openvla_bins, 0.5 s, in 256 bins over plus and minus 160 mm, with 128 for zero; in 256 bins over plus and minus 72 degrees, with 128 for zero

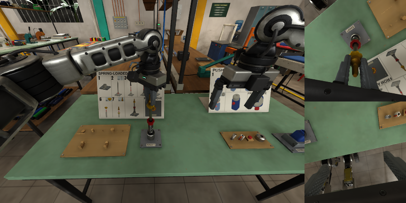R 254 11 344, 0 80 59, 100 -1 1, 110. L -7 -3 426, 0 81 59, -69 -42 59, 19. Base. Camera 502, 0 -80 -59

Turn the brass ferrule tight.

128 128 128 128 128 128 255 128 128 128 128 112 117 73 128 128 128
